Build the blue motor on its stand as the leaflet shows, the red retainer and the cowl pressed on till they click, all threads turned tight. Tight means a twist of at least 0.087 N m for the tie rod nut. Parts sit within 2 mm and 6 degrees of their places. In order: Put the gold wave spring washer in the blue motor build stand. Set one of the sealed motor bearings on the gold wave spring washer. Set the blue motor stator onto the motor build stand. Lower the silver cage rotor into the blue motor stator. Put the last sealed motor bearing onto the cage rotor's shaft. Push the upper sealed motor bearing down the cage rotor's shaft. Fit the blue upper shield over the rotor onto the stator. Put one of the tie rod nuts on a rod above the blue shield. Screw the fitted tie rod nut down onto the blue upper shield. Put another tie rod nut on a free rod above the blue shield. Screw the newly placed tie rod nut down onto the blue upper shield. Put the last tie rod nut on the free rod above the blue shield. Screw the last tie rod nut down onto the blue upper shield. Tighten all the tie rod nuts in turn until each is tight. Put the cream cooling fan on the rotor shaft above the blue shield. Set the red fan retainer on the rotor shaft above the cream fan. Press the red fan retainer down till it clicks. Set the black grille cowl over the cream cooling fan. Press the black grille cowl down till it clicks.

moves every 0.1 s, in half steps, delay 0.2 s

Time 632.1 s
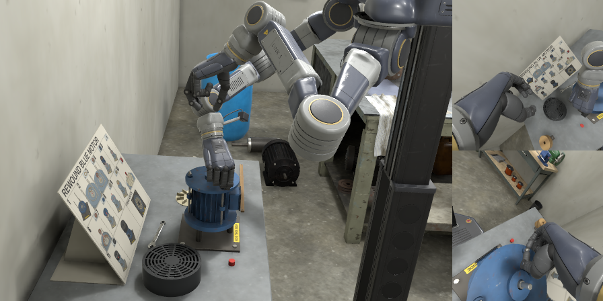C525 R508677565500600500536500407001t517533606i519556608m507543574r490540566l478540559e536614652 L497607537498600499598502481026t515473624i524433625m507433625r490460566l479461559e548588464

Rt500505498i501494497r500501498
Rt500506497i501493496m500500498r500501498l500500498
Rt501507497i502492495m500501498
Ri502491495
hold
Rt500508496i501490494m500500499r500500499l500500499
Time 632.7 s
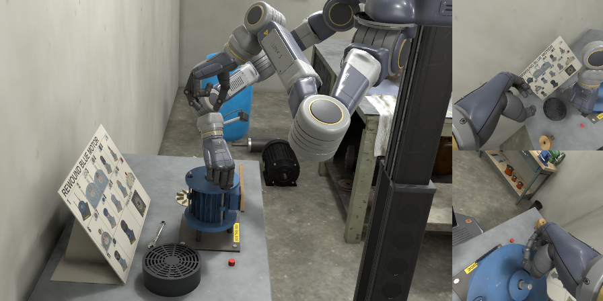C525 R508677565500600500536500407000t518535606i519556608m507544570r490541563l479540556e536614652 L496607537498600499598502481026t515473624i524433625m507433625r490460566l479461559e548588464

hold
Rt501509496i502489494
Rt501510495i502488493m500500499r500500499
hold
Rt501511495i502487492
Rt501512494l500501499
hold
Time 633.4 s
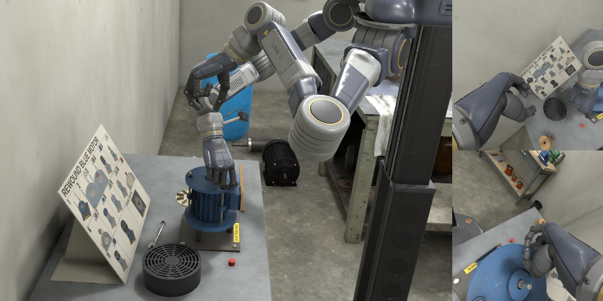C525 R508677565500600500536500407000t518535606i524554608m507544568r490541561l479540555e536614652 L496607537498600499598502481026t515473624i524433625m507433625r490460566l479461559e548588464

Rt504513493i502486491m500500499r499501499
hold
Rt505515492i504485490r500501499
hold
Rt504516491i504484489m500500499r500500499l501500499
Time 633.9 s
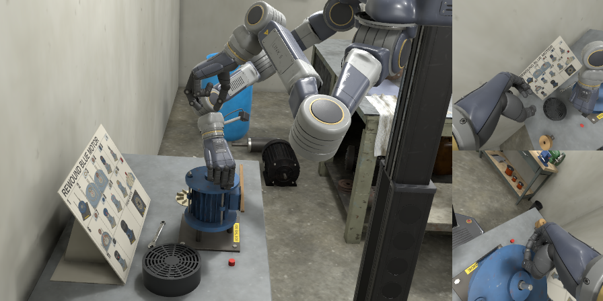C525 R509677565500600500536500407000t516535606i518555609m507544568r490541560l478541555e536614652 L497607537498600499598502481026t515473624i524433625m507433625r490460566l479461559e548588464

hold
Rt504517490i504483488
hold
R499502502500502500500t503518489i504482487m500500499r500501499
R499502502500516500500
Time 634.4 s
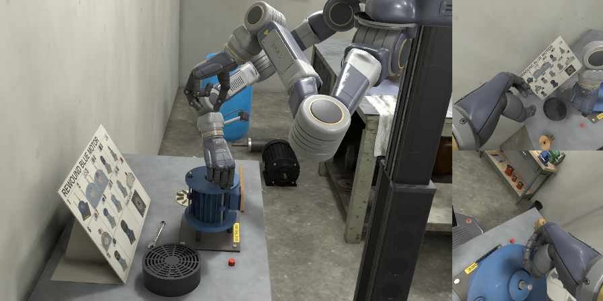C525 R509677565500600500536500407000t517535606i519555609m507544567r490541559l479541554e536614652 L497607537498600499598502481026t515473624i524433625m507433625r490460566l479461559e548588464

R501502503500532500500t503520488i504482485l500500499e515508521
R501502503499538502500
R501502503500538500500i504480485m500500499r500500499
R501502503500538500500t504521487i504480484
R500502504500538500500
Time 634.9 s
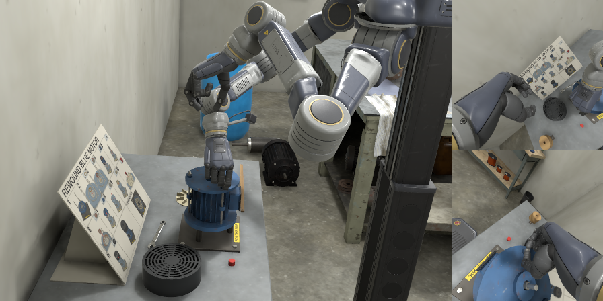C525 R508677565500600500514500401000t517535606i519555608m507544566r490542558l478541553e539615656 L497607537498600499598502481026t515473624i524433625m507433625r490460566l479461559e548588464

R500502504500538500500t505522486i505479483
R500502504500538500500
R500502504500538500500t505523485i505478482m500501499r500501499l500501499
R500502504500536500500e527518502
R498502503500524500500t507524484i505477481
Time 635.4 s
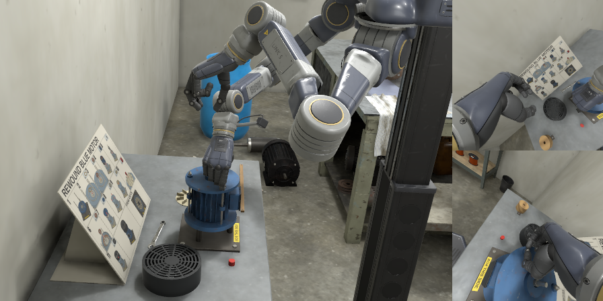C525 R509677565500600500480501402000t515535606i519556609m507544565r490542558l478541553e546620659 L497607537498600499598502481026t515473624i524433625m507433625r490460566l479461559e548588464

hold
Rt509525482i506476479m500500499r500500499
hold
hold
hold
hold
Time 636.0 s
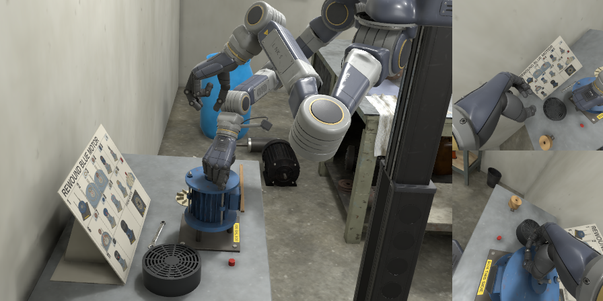C525 R509677565501600500467501406000t514535606i519556609m507545563r490543557l478542552e549622659 L497607537498600499598502481026t515473624i524433625m507433625r490460566l479461559e548588465

hold
hold
hold
Rt509526481l500500499
hold
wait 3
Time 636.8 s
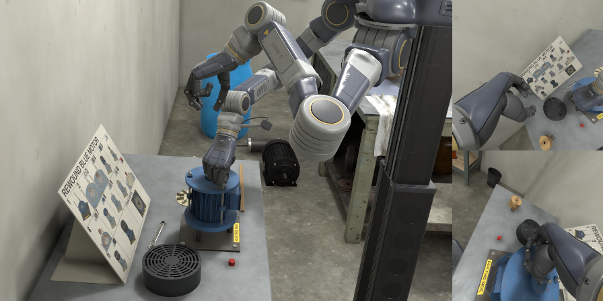C525 R509677565501600500467501406000t514535606i519556609m507545563r490543556l478542551e549622659 L497607537498600499598502481026t515473624i524433625m507433625r490460566l479461559e548588465

hold
hold
hold
hold
hold
hold
Rt510526481
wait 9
R498502503499514502500
R497502505499524502500t511527481
R497502505500528500500
R497502505502526501500
R497502505502518501500
hold
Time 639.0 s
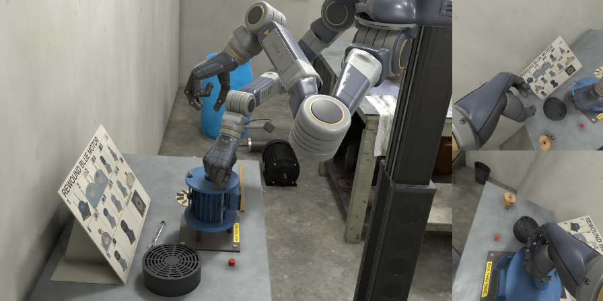C525 R509677565501600500455500411000t514535607i519556609m507545563r490543556l478542551e553625659 L497607537498600499598502481026t515473624i524433625m507433625r490460566l479461559e548588464

hold
hold
R501500503500500500500
hold
hold
hold
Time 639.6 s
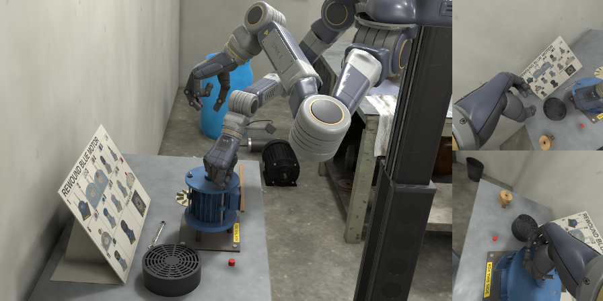C525 R509677565500600501450501414001t516535607i519556609m507545563r490543556l478542551e555627657 L496607537498600499598502481026t515473624i524433625m507433625r490460566l479461559e548588465

R503498502500500500500
hold
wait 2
Rt509526482i505477480
Rt505514493i502487492
Rt499500500i500499500
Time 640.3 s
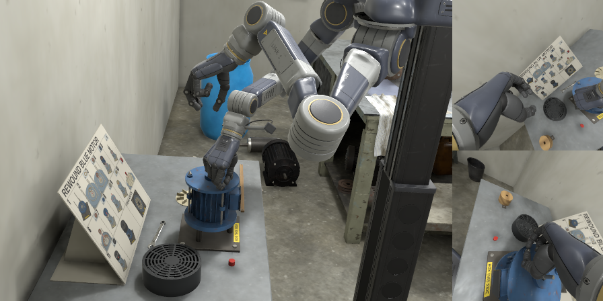C525 R509677565501600501450501413001t516535607i519556609m507545563r490543556l478542551e555627658 L496607537498600499598502481026t515473624i524433625m507433625r490460566l479461559e548588464

Rt499498500i499502500
Rt499496500i499503500
R502500501t500495500i499505500
Rt500494500i499508499m500499503r500499502l500499502
Rt501498500i499506499m500499507r500497504l500499503
Ri499503499m500498507r500498506l501497504
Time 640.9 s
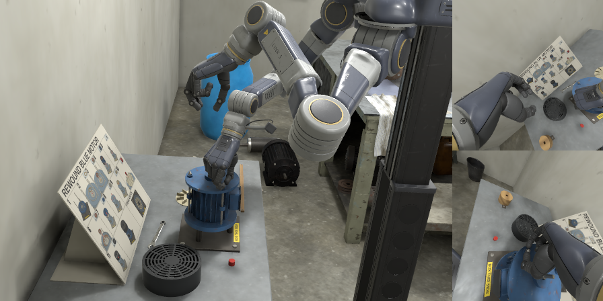C525 R509677565501600501450501414004t516532607i519558609m507545563r490543556l478542551e555627657 L497607537498600499598502481026t515473624i524433625m507433625r490460566l479461559e548588464

Rt501501499m499500506r500499504l501499505
Rm499500505r500500502
Rr500500502l500500503
Rl501499502
Rr500500502l500500502
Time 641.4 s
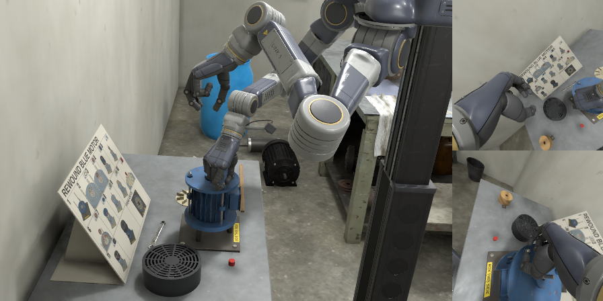C525 R509677565501600501450501414009t517530606i518564608m506543572r490540562l478539556e555627657 L496607537498600499598502481026t515473624i524433625m507433625r490460566l479461559e548588464

Rr500500502
Ri500500499r500500502l500500501
R501488505
R498468511499498502500
R502458532499488502500
R512458561500476500500
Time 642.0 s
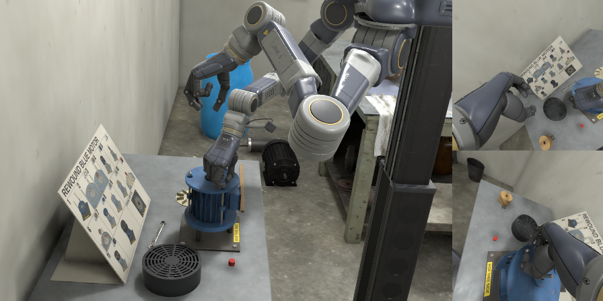C525 R509676565501600501450501414009t517530606i518564608m506543574r490540565l478539559e555627658 L496607537498600499598502481026t515473624i524433625m507433625r490460566l479461559e548588464

R518466583500468500500
R519480593500464500500
R508502588498468499500
R488522574498476499500
R480530549500484500500
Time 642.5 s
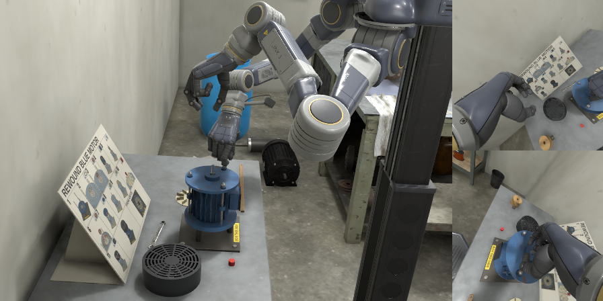C525 R511667584499600500473500404009t517530606i518564607m506543574r490540565l479539559e558619673 L496607537498600499598502481026t515473624i524433625m507433625r490460566l479461559e548588464

R486530524500490500500e491492504
R494524510500494500500e491496499
R500514504e496502495
R503506499
hold
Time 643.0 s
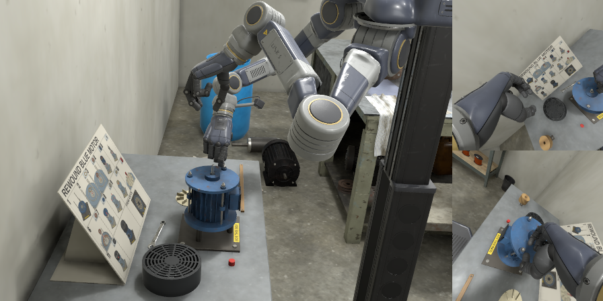C525 R508674594500600499485499401009t517530606i518564607m506543574r490540565l479539559e559615678 L496607537498600499598502481026t515473624i524433625m507433625r490460566l479461559e548588464

hold
hold
R502500501
R503504499503496499500i500499500
R505508499503494499500
R505510499501492498500
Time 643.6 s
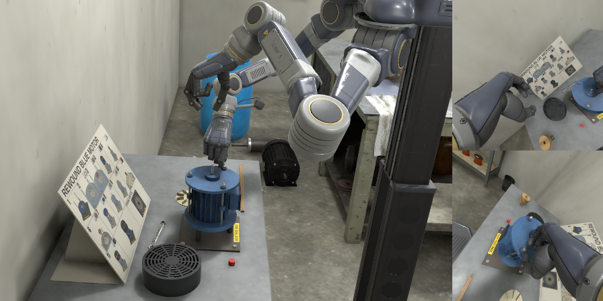C525 R508675593499600499485499401009t517530606i518564607m506543574r490540565l479539559e560615678 L496607537498600499598502481026t515473624i524433625m507433625r490460566l479461559e548588464

R507510500500492500500
R504506500
hold
hold
hold
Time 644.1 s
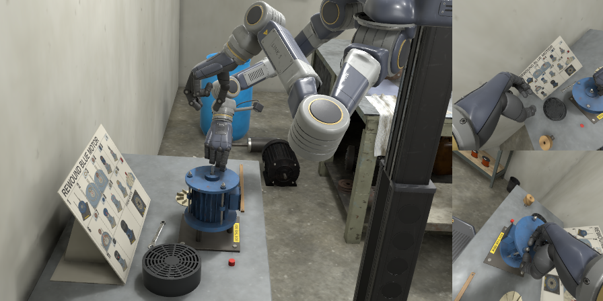C525 R509677593500600501490501400009t517530606i518564608m506543574r490540565l479539559e558616677 L496607537498600499598502481026t515473624i524433625m507433625r490460566l479461559e548588464

Rt500505500i500495500
hold
hold
Ri500495500
Rt500501500i500495500
Rt500501500i500495500
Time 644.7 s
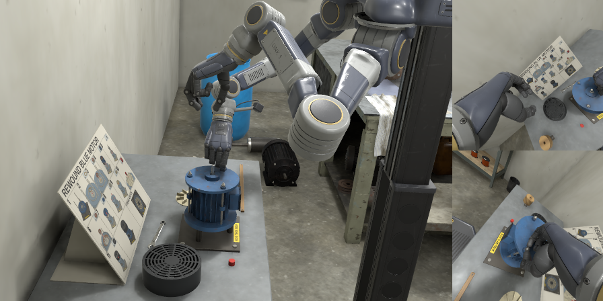C525 R509677593500600501490501400002t517534606i518560608m506543574r490540565l479539559e558616677 L496607537498600499598502481026t515473624i524433625m507433625r490460566l479461559e548588464

Rt500502500i500500499
Rt500503500
Rt501503498i501494497
Rt501502498i501494498m500500499r500500499l500500499
Rm500500498l500501498
Rr500500498
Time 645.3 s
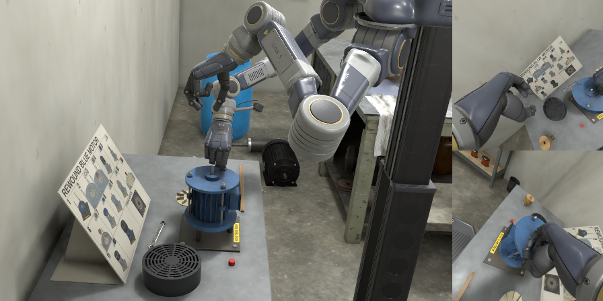C525 R509677593500600501490501400000t517537606i518558608m506543574r490540565l479539559e558616677 L496607537498600499598502481026t515473624i524433625m507433625r490460566l479461559e548588464

Rt500504498i501494497m500500498
Rt500505498i501493497m500500498r500501498l501500499
hold
Rt501506497i502492496l500500499
Rt501507497m500500499l500500499
Rt501508496i502491495r499500499
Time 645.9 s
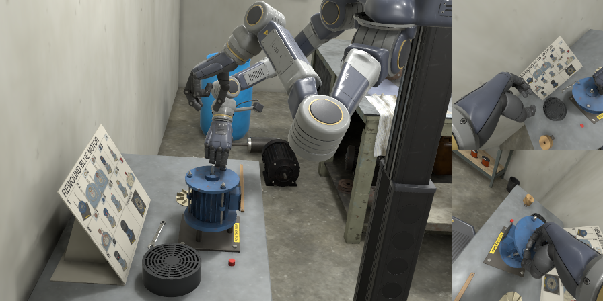C525 R508677593500600501490501400000t518536606i518556608m506543570r491541563l479540557e558616677 L496607537498600499598502481026t515473624i524433625m507433625r490460566l479461559e548588464

Rm500500499
Rt500509495i501490494l500500499
hold
Ri501489494m500500499r500500499
Rt501510494i502488493
hold
Rt502512493i503487492m500500499
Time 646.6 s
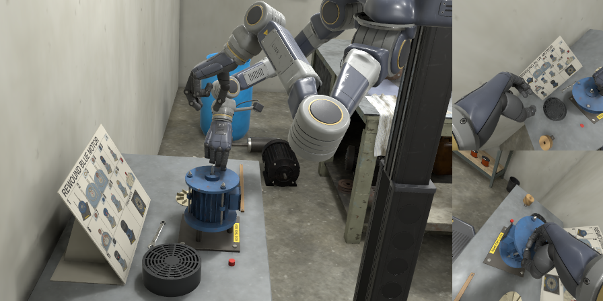C525 R508677593500600501490501400000t518536606i519556608m506543569r490541561l478540556e558616677 L496607537498600499598502481026t515473624i524433625m507433625r490460566l479461559e548588464

hold
Rt502513493i503486491r500501499l501501499
hold
Rt502514492i503485490m500501499
hold
Rt502515491i503484489r500500499l500500499
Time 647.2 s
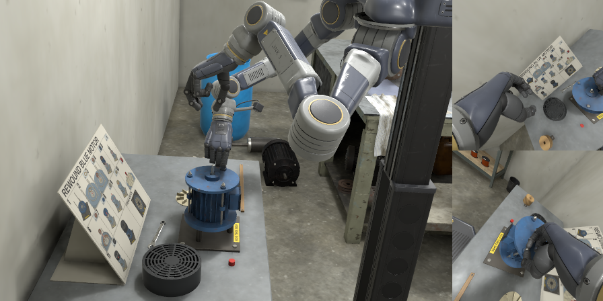C525 R508677593500600501490501400000t518536606i519556608m506543568r490542560l479541555e558616677 L496607537498600499598502481026t515473624i524433625m507433625r490460566l479461559e548588464

hold
Rt502516490i503483488m500500499
R503500502500508500500
R503500502500524500500t502517489i504482487r500500499
R502500504500534500500
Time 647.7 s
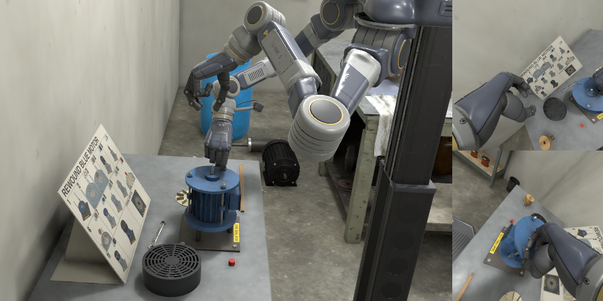C525 R508677593500600501490501400000t518536606i519556608m506544567r490542559l478541554e558616677 L496607537498600499598502481026t515473624i524433625m507433625r490460566l479461559e548588464

R502500504500536500500t502518488i504481486m500500499r500501499l500500499
R502500504500538500500
R502500504500538500500t503519487i505480485r500501499
R503500502500538500500
R503500502500538500500t503520486i505479484
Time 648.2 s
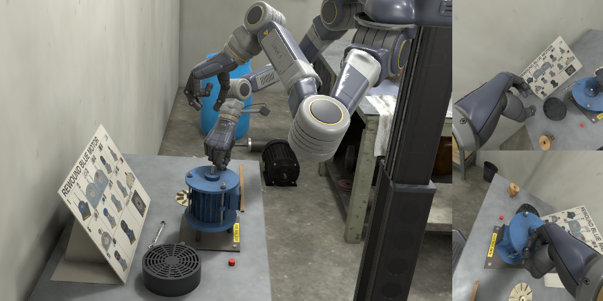C525 R508677593500600501458501409000t518536606i519556608m506544565r490542558l478541553e566620677 L496607537498600499598502481026t515473624i524433625m507433625r490460566l479461559e548588464

R503500502500538500500
R503500502500538500500t502521485i505478483m500500499r500500499
R503502502500536500500
R503502502500536500500t503522484i506477482l500501499
R503500502500538500500
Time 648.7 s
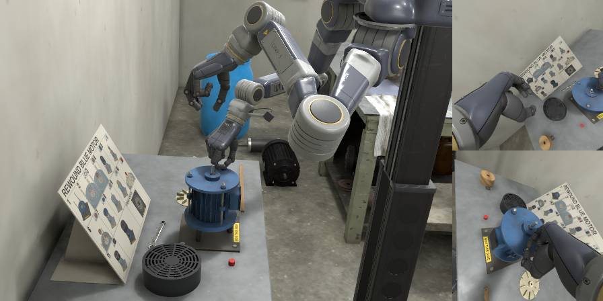C525 R509677594501600500429501430000t518536606i519556609m506544565r490542558l478541553e578628670 L496607537498600499598502481026t515473624i524433625m507433625r490460566l479461559e548588465

R503500502500538500500t503523483i505476481m500500499
R503500502500536500500
R503500502500536500500t503524482i506476480m500501499r500501499
R503502502500538500500
R503502502500538500500
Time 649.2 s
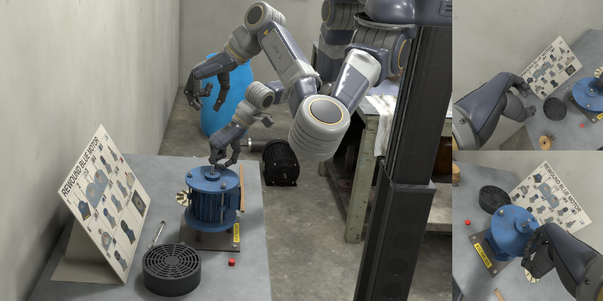C525 R509677594501600500409500459000t518536606i519556609m506544563r490542557l478542552e587634661 L496607537498600499598502481026t515473624i524433625m507433625r490460566l479461559e548588465

R503502502501538498500
R503500502501538498500
R503500502500536500500e498508473
R503502502500536500500
R503502502500528500500
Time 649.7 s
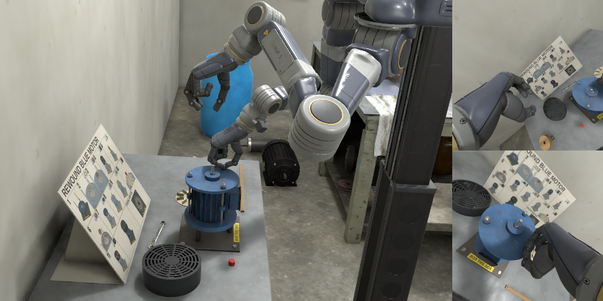C525 R509677594501600500400501495000t517536606i519556609m506545563r490543556l478542552e591637652 L496607537498600499598502481026t515473624i524433625m507433625r490460566l479461559e548588465

R503500502500514500500
hold
hold
R503502502500516500500
R503502502500532500500
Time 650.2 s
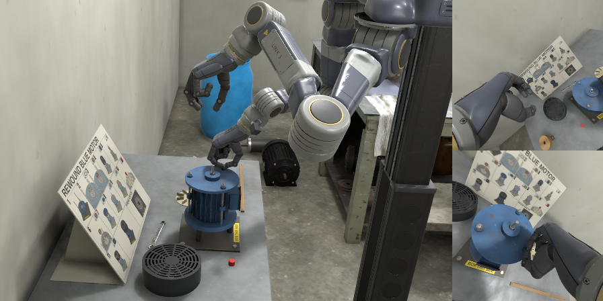C525 R509677594500600500401500511000t517536606i519556609m506545563r490543556l478542552e590639647 L496607537498600499598502481026t515473624i524433625m507433625r490460566l479461559e548588465

R503502502500538500500
R503502502500538500500
R503502502500538500500
R503500502501536498500
R503500502501536498500
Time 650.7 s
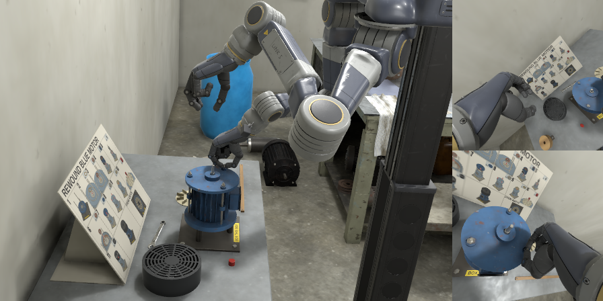C525 R509677594500600499408500540000t517536606i519556609m506545563r490543556l478542552e592640637 L497607537498600499598502481026t515473624i524433625m507433625r490460566l479461559e548588465

R503500502500536500500
R503500502500522500500
hold
hold
R502500501499500502500t503519487i505480485l500500499
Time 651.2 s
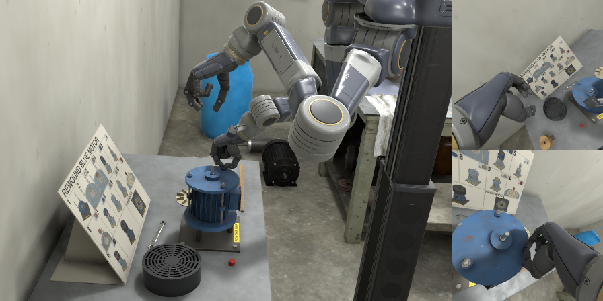C525 R510677594501600500423501563000t517536606i519556609m506545563r490543556l478542552e594640623 L496607537498600499598502481026t515473624i524433625m507433625r490460566l479461559e548588465

Rt501507496i501492496l500500499
R502500501500500500500t500499500i500501500l500500501
Rt500498500i500502500l500500501
Rt500496500i500504500
Rt500495500i500505500
